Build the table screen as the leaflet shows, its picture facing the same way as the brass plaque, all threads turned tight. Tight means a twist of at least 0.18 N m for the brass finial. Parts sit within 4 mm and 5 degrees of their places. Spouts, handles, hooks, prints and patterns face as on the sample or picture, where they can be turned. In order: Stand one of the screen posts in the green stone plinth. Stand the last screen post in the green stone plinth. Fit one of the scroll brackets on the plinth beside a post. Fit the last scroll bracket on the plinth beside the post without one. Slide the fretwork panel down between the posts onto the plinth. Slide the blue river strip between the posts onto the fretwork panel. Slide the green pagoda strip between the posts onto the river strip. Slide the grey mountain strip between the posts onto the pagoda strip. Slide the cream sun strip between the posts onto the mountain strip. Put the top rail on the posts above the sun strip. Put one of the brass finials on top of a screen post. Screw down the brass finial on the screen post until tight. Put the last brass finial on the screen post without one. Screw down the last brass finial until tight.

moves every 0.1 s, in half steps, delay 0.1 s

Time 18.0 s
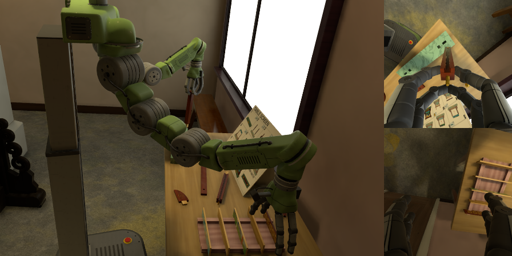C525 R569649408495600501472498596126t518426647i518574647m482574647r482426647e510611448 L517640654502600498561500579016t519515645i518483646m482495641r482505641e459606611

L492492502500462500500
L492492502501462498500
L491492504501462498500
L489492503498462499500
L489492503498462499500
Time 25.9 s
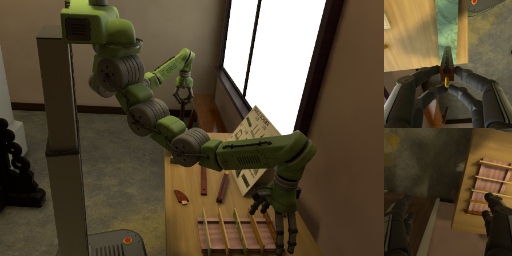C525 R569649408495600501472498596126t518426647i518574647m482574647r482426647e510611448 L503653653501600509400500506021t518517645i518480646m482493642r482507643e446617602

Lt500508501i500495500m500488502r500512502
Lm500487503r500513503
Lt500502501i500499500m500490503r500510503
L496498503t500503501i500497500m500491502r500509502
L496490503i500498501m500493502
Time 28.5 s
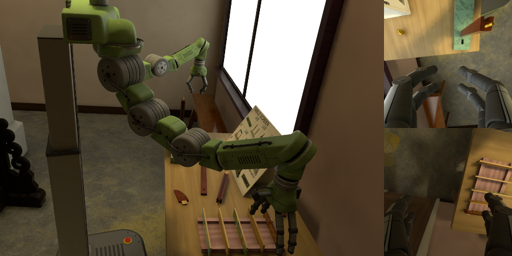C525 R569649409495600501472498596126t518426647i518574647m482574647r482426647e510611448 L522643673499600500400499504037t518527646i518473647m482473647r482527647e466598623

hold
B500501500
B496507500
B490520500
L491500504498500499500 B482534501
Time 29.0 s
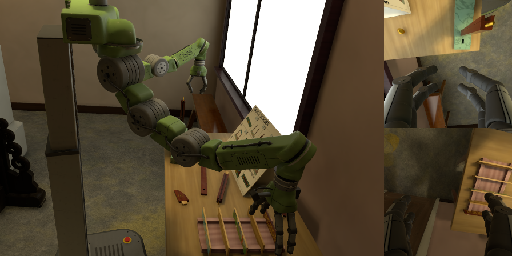C525 R568650409495600501472497596126t518426647i518574647m482574647r482426647e509611449 L521643674500600501400499505037t518527646i518473647m482473647r482527647e465598623

L485500510 B477545501
B473551501
B472552501
B474549501
B478541501
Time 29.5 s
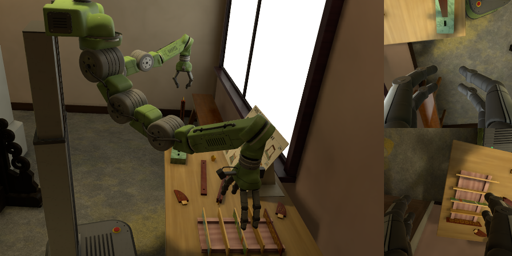C525 R547648431496600501471498596126t518426647i518574647m482574647r482426647e491611467 L499643695500600499400500504037t518527646i518473647m482473647r482527647e446598642

B485530501
B492515501
hold
hold
hold
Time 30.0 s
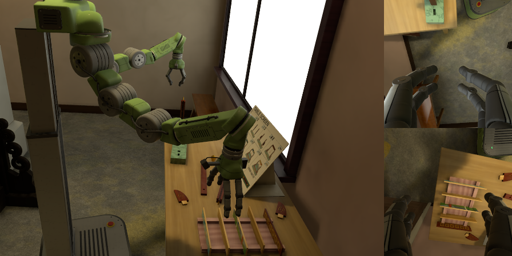C525 R539648439496600501471498596126t518426647i518574647m482574647r482426647e481611477 L491643703500600500400500504037t518527646i518473647m482473647r482527647e435598652

hold
hold
hold
hold
hold
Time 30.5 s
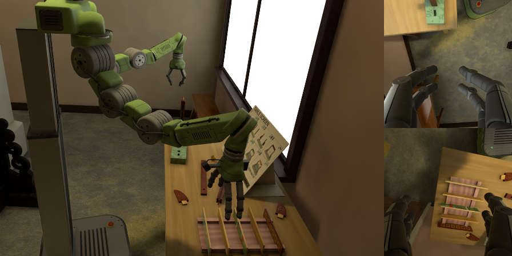C525 R539649438496600501471498596126t518426647i518574647m482574647r482426647e481611477 L490643703500600500400500504037t518527646i518473647m482473647r482527647e435598652

hold
R499502506500504500500t500503500i500497500m500497500r500503500
R497504519500510500500t500509500i500491500m500491500r500509500
R496506537500518500500t500512500i500488500m500488500r500512500
R496508550500526500500t500510500i500489500m500489500r500511500
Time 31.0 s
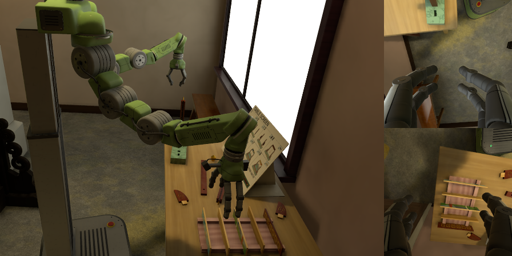C525 R539650440495600501476498597119t518432647i518567647m482567647r482433647e480612478 L491643702500600500400500504037t518527646i518473647m482473647r482527647e435598652

R494512561500534500500t500507500i500489500m500489500r500511500
R492514564501540498500t500506500i500489500m500489500r500511500
R490514565501542498500t500505500i500489500m500489500r500511500
R485512560500544500500t500506500i500489500m500489500r500511500
R485512556500544500500t500507500i500489500m500489500r500511500
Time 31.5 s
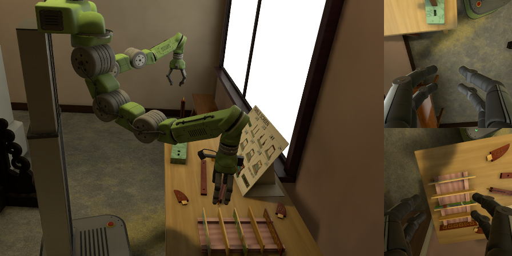C525 R538653456497600502509498600090t518445647i518550647m482550647r482450647e475616487 L491643703500600500400500504037t518527646i518473647m482473647r482527647e435598652

R486512554500544500500t500508500i500489500m500489500r500511500
R486512554500544500500t500509500i500489500m500489500r500511500
R487512552500544500500t500509500i500488500m500488500r500512500
R491514550500544500500t500509500i500488500m500488500r500512500
R494516549500544500500t500509500i500494500m500494500r500506500
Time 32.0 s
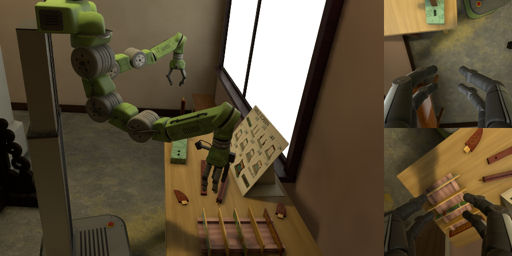C525 R535657470498600502548499588060t518457647i518534647m482534647r482466647e469620495 L491643703500600500400500504037t518527646i518473647m482473647r482527647e435598652

R496518550500544500500t500512500i500494500m500494500r500506500
R498518549500544500500t500512499e490516522
R502520547500544500500t500504499i500491498m500491498r500509498e492514523
R505520546500544500500t500514496i500477492m500477492r500523492e495512522
R508524548500544500500t500502500i500498499m500498499r500502499e497512521
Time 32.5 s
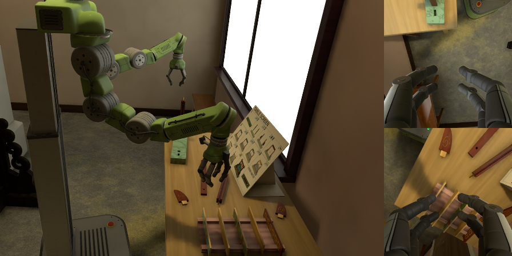C525 R535662483499600502578500562036t518471646i518523646m482523646r482477646e466625502 L491643703500600500400500504037t518527646i518473647m482473647r482527647e435598652

R512524545500546500500t500501501i500507502m500507502r500493502e500508521
R513528543500546500500e502510517
R516530541498544499500
R519534540498544499500
R525534538501544498500
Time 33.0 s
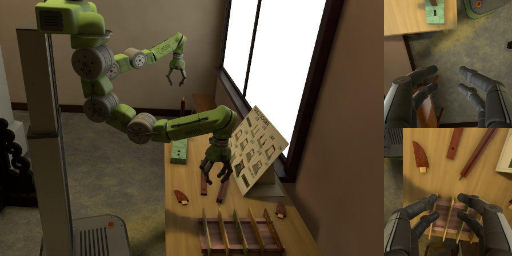C525 R539670495499600501596500526035t518474647i518525647m482525647r482475647e466628507 L491643703500600500400500504037t518527646i518473647m482473647r482527647e435598652

R526540537501544498500
R526546535500544500500
R527552531498544499500
R525556525498540499500
R515554515501530498500
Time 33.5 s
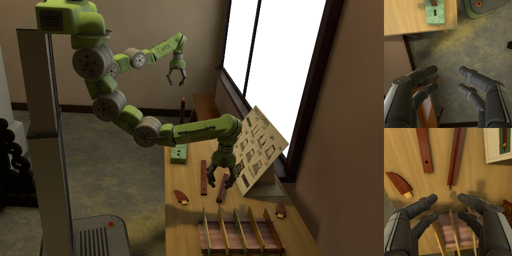C525 R547682504499600500599501487035t518474647i518526647m482526647r482474647e471633511 L491643703500600500400500504037t518527646i518473647m482473647r482527647e435598652

R506546506501520498500
R499536502501510498500
R498522499
R498510499
R498502499
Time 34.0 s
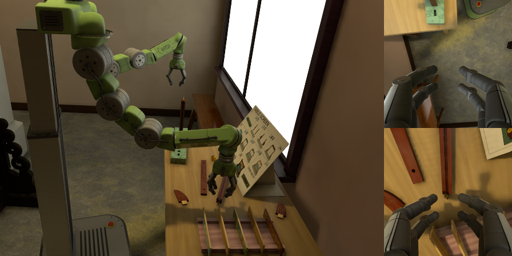C525 R548692506500600501597501475035t518474647i518526647m482526647r482474647e471635511 L491643703500600500400500504037t518527646i518473647m482473647r482527647e435598652

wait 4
R499500497
hold
hold
hold
R496514503498502499500
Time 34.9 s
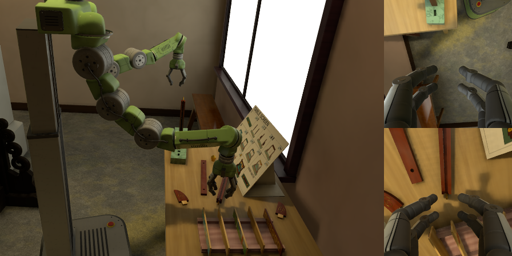C525 R549693505500600501597500475035t518474647i518526647m482526647r482474647e472635511 L491643703500600500400500504037t518527646i518473647m482473647r482527647e435598652

R495532504
R494548506
R496554503
R496546500
R498528499
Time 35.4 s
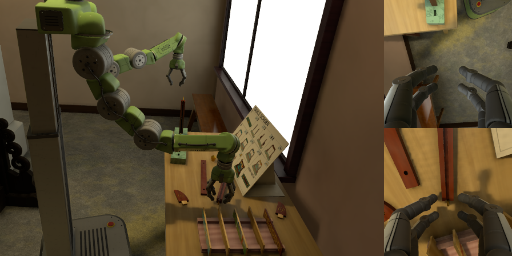C525 R548702506500600500597500474035t518474647i518526647m482526647r482474647e471637512 L491643703500600500400500504037t518527646i518473647m482473647r482527647e435598652

R498512499
hold
R498498499
hold
Rt500503500i500497500m500497500r500503500
Rt500508500i500495500m500495500r500505500
Rt500505500i500495500m500495500r500505500
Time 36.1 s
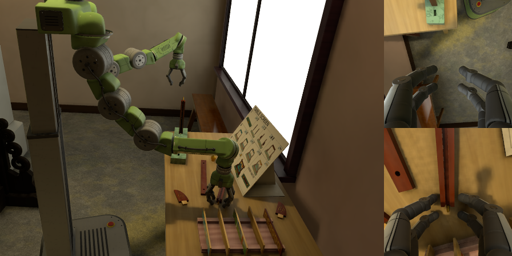C525 R548706506500600500597500474034t518475647i518525647m482525647r482475647e471637512 L491643703500600500400500504037t518527646i518473647m482473647r482527647e435598652

Rt500505500i500495500m500495500r500505500
Rt500504500i500495500m500495500r500505500
Rt500501499i500498499m500498499r500502499
Rt500505499i500493498m500493498r500507498
Rt500508497i500488496m500489496r500511496
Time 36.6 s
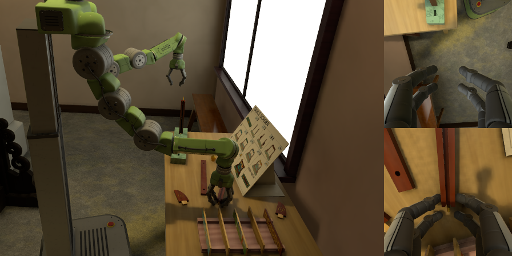C525 R548706506500600500597500474021t518482647i518519647m482518647r482482647e471637512 L491643703500600500400500504037t518527646i518473647m482473647r482527647e435598652

Rt500510497i500487496m500488496r500512496
hold
Rt500510496i500486495m500495498r500505498
Rt500510497m500497499r500503499
hold
R498496499
